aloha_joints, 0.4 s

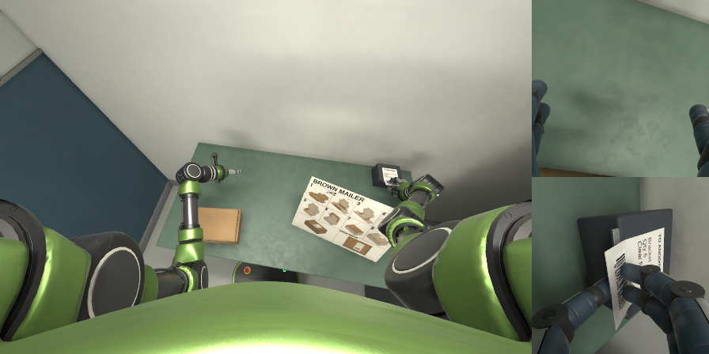R joints 51 30 43 4 -68 -43, 531 -656 87, 71 -12 -69, 68 -11 72, 1, tips 0 -10 146, 12 8 147, -12 8 147. L joints 9 -5 104 47 -78 71, 544 196 186, 51 -3 -86, 3 -100 5, 126, tips 0 75 145, 12 -74 147, -12 -74 147. Torso joints 814. Base. Head 0 62. Camera 97 -1 981, 47 0 -88, 0 -100 0
[0.155, -0.082, 1.809, 0.827, -1.370, 1.235, 1.00, 0.000, 0.075, 0.145, 0.012, -0.074, 0.147, -0.012, -0.074, 0.147, 0.888, 0.524, 0.749, 0.075, -1.192, -0.750, 0.01, 0.000, -0.010, 0.146, 0.012, 0.008, 0.147, -0.012, 0.008, 0.147, 0.814, 0.000, 0.000, 0.000, 0.001, 1.082]

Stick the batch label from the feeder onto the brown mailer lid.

[0.155, -0.083, 1.810, 0.827, -1.370, 1.234, 1.00, 0.000, 0.075, 0.146, 0.012, -0.073, 0.147, -0.012, -0.074, 0.147, 0.887, 0.491, 0.867, 0.072, -1.277, -0.743, 0.00, 0.000, 0.018, 0.128, 0.012, -0.018, 0.133, -0.012, -0.015, 0.134, 0.814, 0.000, 0.000, 0.000, 0.000, 1.082]
